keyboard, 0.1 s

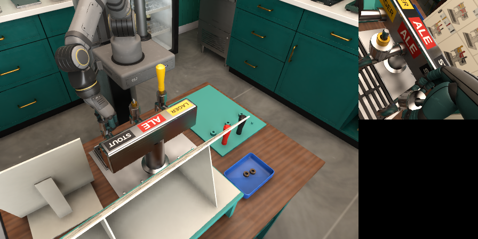R -220 541 529, -26 95 18, 77 32 -55, 31, tips 13 16 104, 20 59 105, 5 61 105. Base. Camera 747, 1 71 71, 100 -2 0

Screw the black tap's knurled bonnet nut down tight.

> e12 x15 thumb 0 2 -1 middle 0 -1 0
